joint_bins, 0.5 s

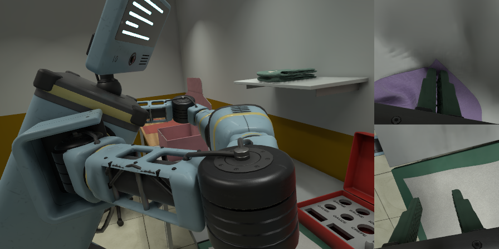R joints 126 60 -92 131 95 -90 -18, 390 -242 122, -1 1 -100, 100 -2 -1, 43. L joints 121 -4 -107 77 81 -87 -44, 522 -30 16, 19 27 -94, -80 59 1, 4. Torso joints 355. Base. Camera 149 -725 466, 26 94 -24, 95 -29 -10

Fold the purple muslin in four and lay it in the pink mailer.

128 128 128 128 128 128 128 99 122 111 136 120 132 124 138 16 128 128 128 128
